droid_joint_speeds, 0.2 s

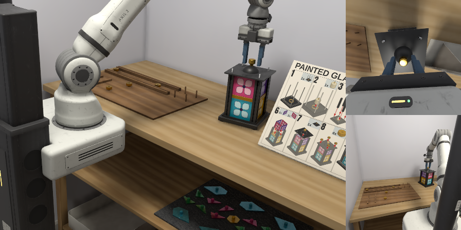R joints 24 35 76 -1 69 -37, 623 -250 224, -1 0 -100, 23 -97 0, 42. Torso joints 508. Base. Camera -669 -1005 626, 70 60 -39, 67 -74 6

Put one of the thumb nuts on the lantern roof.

[-0.02, -0.09, -0.12, 0.00, 0.21, 0.02, 0.62, 0.000, 0.000, 0.000, 0.00]
